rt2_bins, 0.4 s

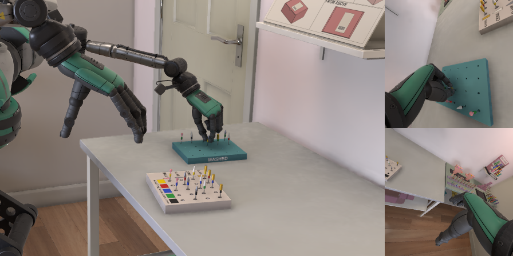R 370 -418 293, 0 0 -100, 100 0 0, 96, tips 15 -12 123, 21 106 124, 4 106 125, -13 107 122, -28 104 102. L 623 325 44, 13 14 -98, -77 64 -1, 0, tips 15 -39 124, 16 -56 125, 7 -44 74, -9 -41 66, -21 -39 59. Camera 438 -1421 614, 8 95 -30, 100 -7 4

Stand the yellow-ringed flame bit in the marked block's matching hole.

0 128 128 128 128 128 128 0 128 128 128 128 128 128 128 128 128 128 128 128 128 128 128 127 129 130 124 120 128 254 128 128 128 128 128 128 128 128 127 128 128 128 128 128 127
